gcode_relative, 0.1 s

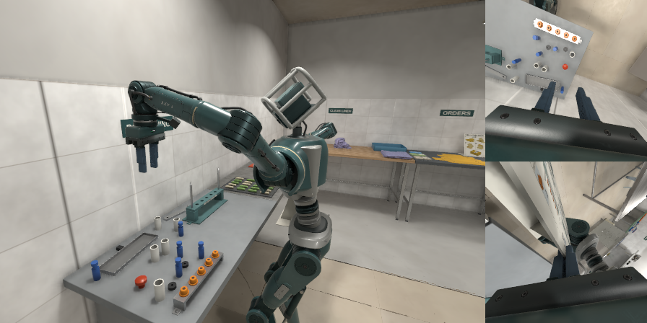R 108 -409 187, -40 61 -68, -87 -1 50, 2. L 378 481 453, 5 -1 -100, -12 99 -2, 40. Base. Camera -134 976 638, 38 -89 -25, -92 -39 1

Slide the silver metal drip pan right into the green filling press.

T1 G91 G1 X0.0 Y0.0 Z0.0 A0.0 B0.0 C0.0 S0.3
T2 G91 G1 X-6.2 Y15.3 Z-8.7 A-0.8 B-0.8 C2.2 S40.4
